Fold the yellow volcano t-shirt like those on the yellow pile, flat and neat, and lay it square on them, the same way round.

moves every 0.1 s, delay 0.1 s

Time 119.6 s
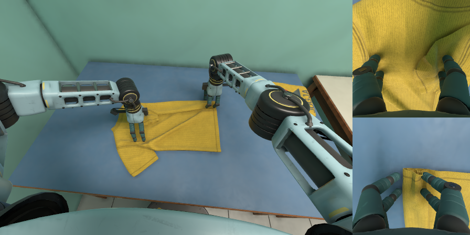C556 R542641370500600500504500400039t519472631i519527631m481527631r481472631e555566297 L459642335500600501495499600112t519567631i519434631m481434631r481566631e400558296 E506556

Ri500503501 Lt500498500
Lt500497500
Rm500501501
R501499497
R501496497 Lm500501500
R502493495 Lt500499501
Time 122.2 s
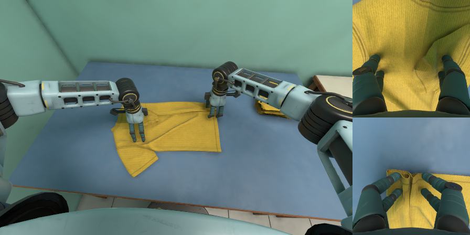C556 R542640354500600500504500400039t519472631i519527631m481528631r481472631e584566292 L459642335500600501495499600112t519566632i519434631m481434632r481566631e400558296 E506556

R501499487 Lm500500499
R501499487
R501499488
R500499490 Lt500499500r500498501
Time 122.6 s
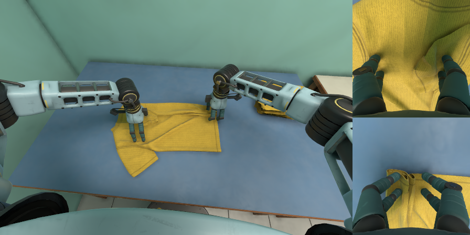C556 R543640350500600500504500400039t519472631i519527631m481528631r481472631e588566291 L459642335500600501495499600112t519566631i519434631m481434631r481566632e400558296 E506556

R500499494 Lr500498500
hold
hold
R500499499
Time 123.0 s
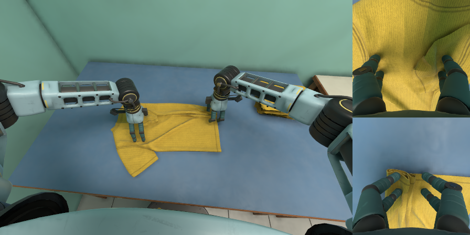C556 R543640348500600500504500400039t519472631i519527631m481528631r481472631e589565290 L459642335500600501495499600112t519566631i519434631m481434631r481566631e400558296 E506556

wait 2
R499501499
R496503499
R496505499
R497505499
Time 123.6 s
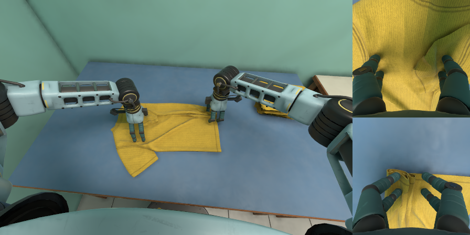C556 R542641348500600500504500400039t519472631i519527631m481528631r481472631e588566290 L459642335500600501495499600112t519566631i519434631m481434631r481566631e400558296 E506556

R499505499
R499505499
Lt501500500
hold
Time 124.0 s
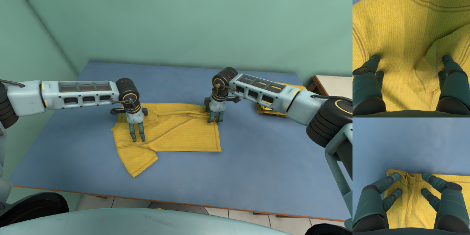C556 R542642349500600501504501400039t519473631i519527631m481528631r481473631e588566291 L459642335500600501495499600112t519566631i519434631m481434631r481566631e400558296 E506556

hold
R501503502t500493500i500506500m500506500r500493500 Lt500499500
R502503506t499478500i500518500m500518500r500479499
R501503509t499462498i500529500m500529500r500462497
R501503511t499456495i500533500m500532500r500453494
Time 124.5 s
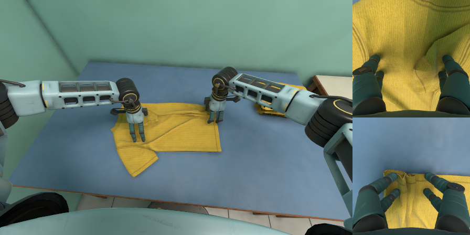C556 R542642351500600501504501400070t518455631i519541631m481542632r481458631e587567291 L459642335500600501495499600112t519566631i519434631m481434631r481566631e400558296 E506556

R500503512t500464492m500524499r500457490 Lt499499501
R500502511t500478492i500519498m500516499r500471490
R500501510t501499501i500513498m500510499r500495499
R500501510t501511506i500508498m500506499r500511506
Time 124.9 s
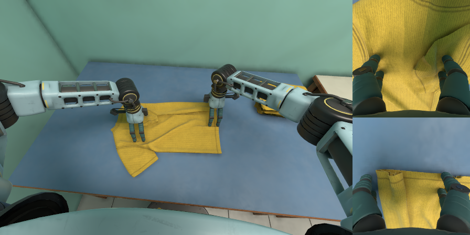C556 R542642354500600499504499400112t518420624i519568631m481567631r481417623e583567293 L459642335500600501495499600112t518566631i519434631m481434631r481566631e400558296 E506556

R500500509t500514507m500503499r500516508
R500500508r500512506
Ri500498500m500499500r500507503
Ri500495501m500498500
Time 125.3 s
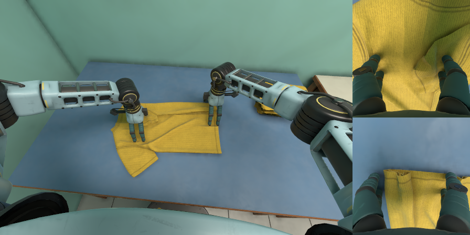C556 R542642357500600500504500400112t518433631i519572629m481570630r481432631e580567293 L459642335500600501495499600112t518566631i519434631m481434631r481566631e400558296 E506556

Ri500494502m500497501
Rm500497501
Ri500496501m500497501
Ri500496501m500497501
Rm500497501 Lt500499500
Ri500497501m500497501
Rt500502500i500497501m500496501r500502500
R500498500t500513500i500487501m500486501r500512500
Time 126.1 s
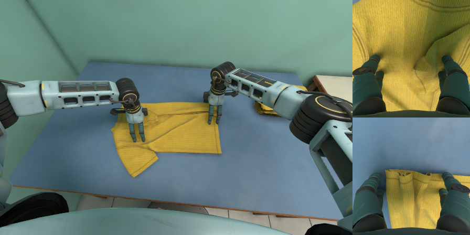C556 R542642357500600500504500400112t518433631i519566631m481567631r481434631e580567294 L459642335500600501495499600112t518566631i519434631m481434631r481566631e400558296 E506556

R500495499i500487500r500512500
R500491499t500511500i500488500m500488500r500511500
R500488498t500511499i500490499m500490499r500510499
R500486497t500511500i500489500m500490500r500511500
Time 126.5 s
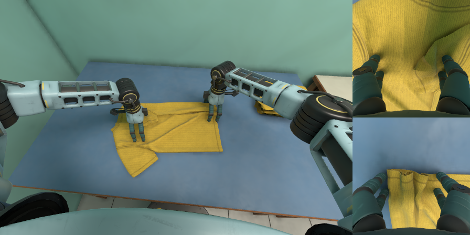C556 R542641357500600500504500400090t518447631i519553631m481553632r481446631e580566293 L459642335500600501495499600112t518566631i519434631m481434631r481566631e400558296 E506556

R500485497t500512500i500488500m500489500r500511500
R500485496t500512500i500488500m500488500r500512500
R500486494t500512500i500488500m500489500r500511500 Lr500499501
R500486492t500512500i500488500m500489500r500511500
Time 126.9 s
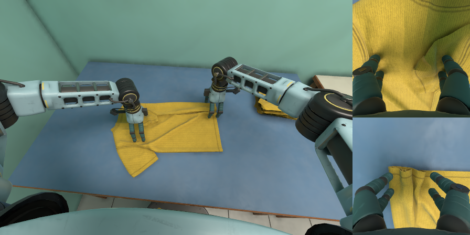C556 R542636356500600500504500400062t518462631i519540631m481541631r481459631e583564293 L459642335500600501495499600112t518566631i519434631m481434631r481566631e400558296 E506556

R500487488500501500500t500512500i500488500m500488500r500512500
R499488484t500505500i500488500m500488500r500512500
R499488479t500505500i500495500m500495500r500507500 Lt501500501
R498489474499501500500t500503500i500495500m500494500r500506500
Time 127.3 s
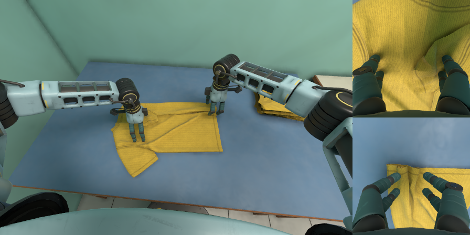C556 R541632353500600501503501400038t518473631i519527631m481528631r481472632e587562292 L459642335500600501495499600112t518566631i519434631m481434631r481566631e400558296 E506556

R498489469t500505499i500494498m500493498r500506498
R498490466499501500500t500513496i500480494m500480494r500519494 Lt500499500
R498491463500501500500t500501500i500499500m500499500r500501500 Lr500498500
R498493463t500497501m500503501
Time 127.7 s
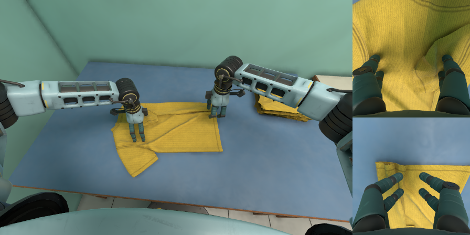C556 R541629345500600500503500400024t518479630i519520630m481520630r481479630e592561289 L459642335500600501495499600112t519566632i519434631m481434631r481566631e400558296 E506556

R498495463500502500500
R498497466r500496501
R498499468 Lt499499500
R498500471499501500500e510497493
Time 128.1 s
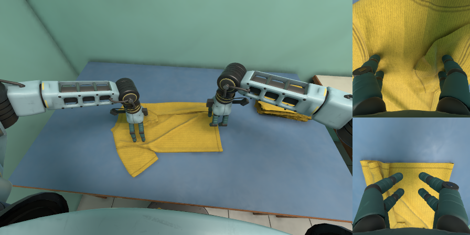C556 R540627332500600501501501400030t518477631i519523631m481523631r481477631e600560284 L459642335500600501495499600112t519566631i519434631m481434631r481566631e400558296 E506556

R498502472
R498503474499501500500
R498504475
R498505476499501500500
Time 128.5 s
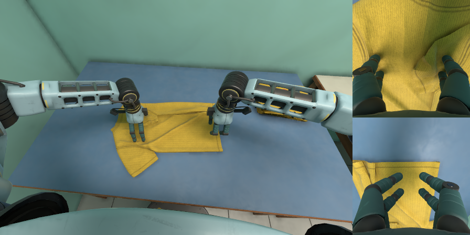C556 R539627323500600501500501400030t518477631i519523631m481523631r481477631e603560282 L459642335500600501495499600112t518566631i519434631m481434631r481566631e400558296 E506556

R499506477
R498507478
R499508480500501500500 Lr500498501
R499508481
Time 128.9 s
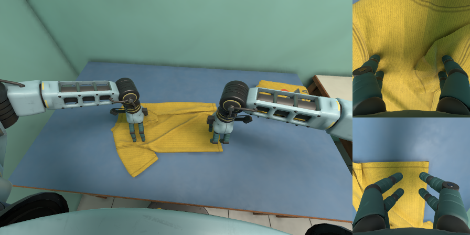C556 R539629316500600500499500400030t518477631i519523631m481523631r481477631e605561280 L459642335500600500495499600112t518566631i519434631m481434631r481566631e400558296 E506556

R499508483 Lt500499501
R499507485
R499507487
R499506489500501500500
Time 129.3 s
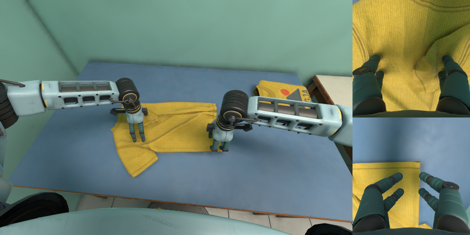C556 R538632310500600500498500400030t518477631i519523631m481523631r481477631e606562279 L459642335500600501495499600112t518566631i519434631m481434631r481566631e400558296 E506556

R499506490
R499504492
hold
R500501498
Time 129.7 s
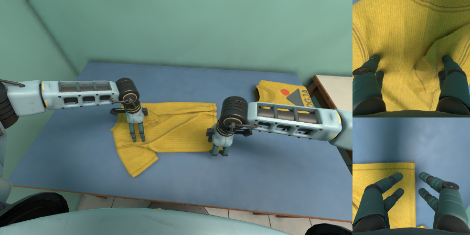C556 R538634307500600500497500400030t518477631i519523631m481523631r481477631e607563278 L459642335499600501495499600112t518566631i519434631m481434631r481566631e400558296 E506556

Lt501499500r500498501
hold
hold
Lt500499500
hold
hold
R499500500
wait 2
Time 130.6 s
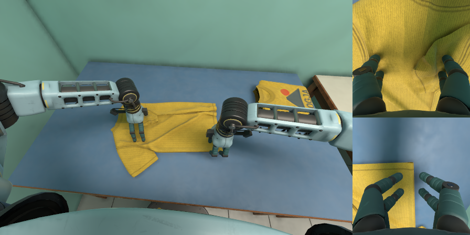C556 R538634307500600500497500400030t518477631i519523631m481523631r481477631e606563278 L459642335500600501495499600112t519566631i519434631m481434631r481566631e400558296 E506556

hold
Lt499499501
hold
R500501499
R500502500
R501504500
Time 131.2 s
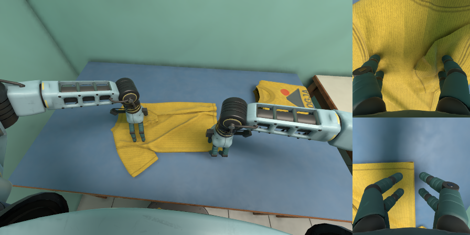C556 R538635308500600500497500400030t518477631i519523631m481523631r481477631e606564278 L459642335500600501495499600112t518566631i519434631m481434631r481566631e400558296 E506556

R501506501500499500500
R501508501
R501510501 Lr500499501
R501510501500499500500 Lt500499500
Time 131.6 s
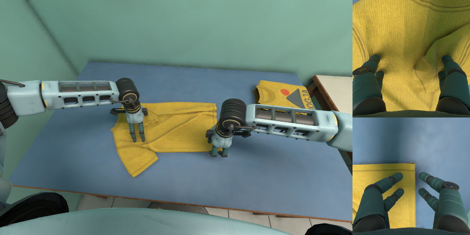C556 R538637308500600500498500400030t518477631i519523631m481523631r481477631e606564278 L459642335499600501495499600112t518566631i519434631m481434631r481566631e400558296 E506556

R501510501500498500500
R501510502
R501510502
R501508501
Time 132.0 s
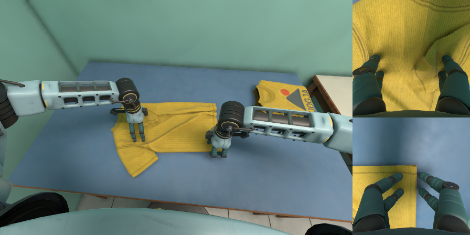C556 R538641309500600500500500400030t518477631i519523631m481523631r481477631e606566278 L459642335500600501495499600112t518566631i519434631m481434631r481566632e400558296 E506556

R501507500500499500500
R501504500
hold
Lr500498500
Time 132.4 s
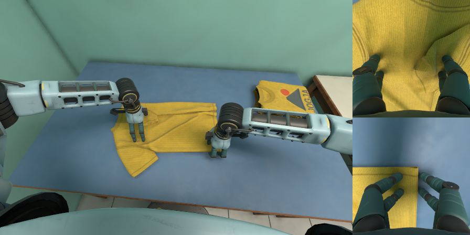C556 R539642309500600500501500400030t518477631i519523631m481523631r481477631e605566278 L459642335500600501495499600112t518566631i519434631m481434631r481566631e400558296 E506556

Lt501499501
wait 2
Rt500504500i500495500m500496500r500504500
hold
Rt500504500m500495500
Rt500504500i500495500m500496500r500504500 Lt500499500
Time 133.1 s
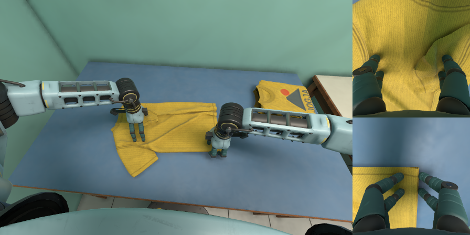C556 R539642309500600500501500400023t518480631i519519631m481520631r481479631e605566278 L459642335500600501495499600112t519566631i519434631m481434631r481566631e400558296 E506556

Rt500504500i500495500m500496500r500504500
Rt500504500i500495500m500496500
Rt500504500i500495500m500496500r500504500
Rt500504500i500495500m500496500
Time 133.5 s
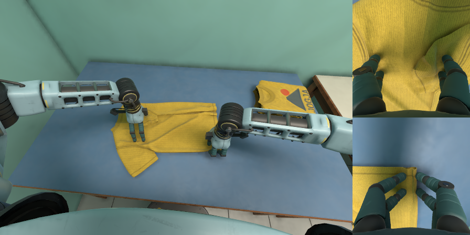C556 R539642309500600500501500400014t518484631i519514631m481516631r481483631e605566278 L459642335499600501495499600112t519566631i519434631m481434631r481566631e400558296 E506556

Rt500504500i500495500m500496500r500504500
Rt500504500i500495500m500501500r500498500 Lt499499500
Rt500504501i500495500m500501500r500498501
Rt500504501i500494500
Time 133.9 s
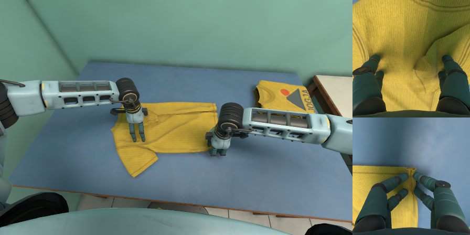C556 R539642309500600500501500400005t518489631i519510631m481514631r481485630e605566278 L459642335500600501495499600112t519566631i519434631m481434631r481566631e400558296 E506556

Rt500504500i500494499
Rt500501500i500493499
Ri500492499
Rt500502499i500496498m500499500r500501500
Rt500515493i500477487m500480491r500520491 Lt500499501
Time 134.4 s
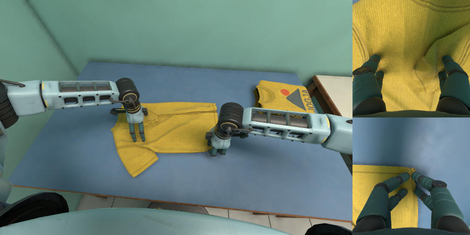C556 R539642309501600500501500400002t518490632i519507633m481514631r481484631e605566278 L459642335500600501495499600112t518566631i519434631m481434631r481566631e400558296 E506556

Rt500526484i500463471m500464477r500536477
Rt500532478i500456459m500460467r500541468
Ri500456460m500464470r500537471
Lt501499500r500498501
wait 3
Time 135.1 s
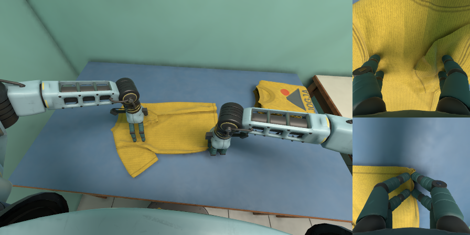C556 R539642309501600500501500400000t518491631i519507632m481507629r481491629e605566278 L459642335500600501495499600112t519566631i519434631m481434631r481566631e400558296 E506556

hold
hold
hold
Lt500499501
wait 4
R501501498 Lt499498500r500498501
R503501497
R505501496
R506501495500499501500 Lt500499500
R507501494
R507501494
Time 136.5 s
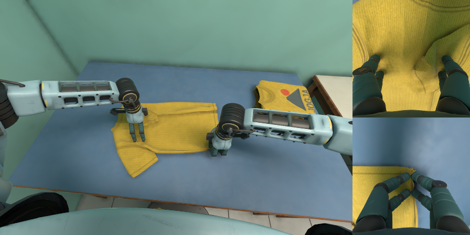C556 R540642308500600500501500400000t518491631i519507632m481507629r481491629e607566277 L459642335500600501495499600112t518566631i519434631m481434631r481566631e400558296 E506556

R507501494500499500500
R507501494 Lt500499501
R507501495499498500500
R506501495
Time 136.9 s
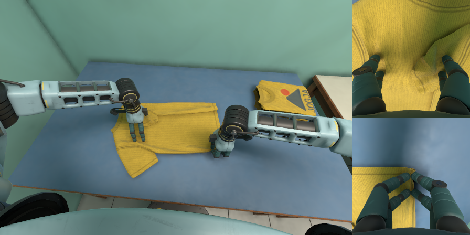C556 R542642307500600501502501400000t518491631i519507632m481507629r481491629e609566275 L459642335500600501495499600112t518566631i519434631m481434631r481566631e400558296 E506556

R504500496
R503499497500499500500
R502497497
R502495498 Lt501499500
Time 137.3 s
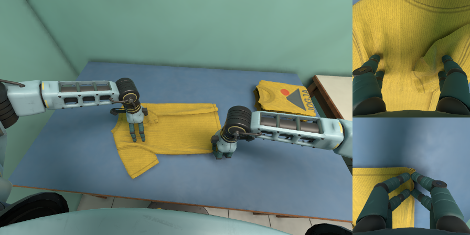C556 R543642306500600500504500400000t518491631i519507632m481507629r481491629e610565274 L459642335500600501495499600112t518566631i519434631m481434631r481566631e400558296 E506556

R501493498
R501492499 Lr500499501
R500492499 Lt500500501
R500493499
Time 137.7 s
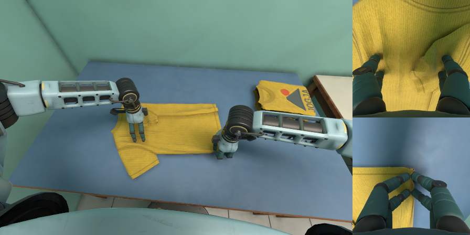C556 R544640305500600500504500400000t518491631i519507632m481507629r481491629e610564273 L459642335500600501495499600112t519566631i519434631m481434631r481566631e400558296 E506556

hold
Lt500499500
Lr500498500
hold
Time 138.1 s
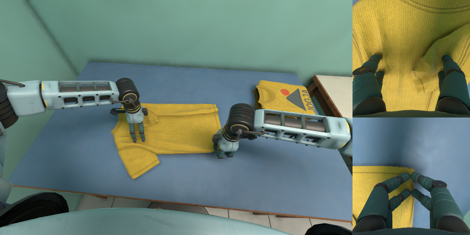C556 R544638305500600500504500400000t518491631i519507632m481507629r481491629e610564274 L459642335500600501495499600112t519566631i519434631m481434631r481566632e400558296 E506556

hold
L500498499t500488500i500513501m500513501r500488500
L500494499
L500490499t500489500i500512500m500512500r500488500
L500487499t500490499i500510499m500510499r500489499
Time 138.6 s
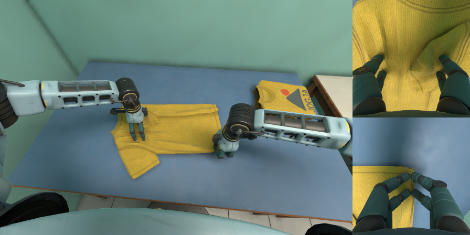C556 R544638305500600500504500400000t518491631i519507632m481507629r481491629e610564273 L459641335499600500495500600099t519558632i519442632m481442632r481559632e400557296 E506556

L500485499t500489499i500510499m500510499r500489499
L500484498t500489500i500511500m500511500r500489500
L500484498t500488500i500512500m500512500r500488500
L500484497t500487500i500512500m500512500r500487500
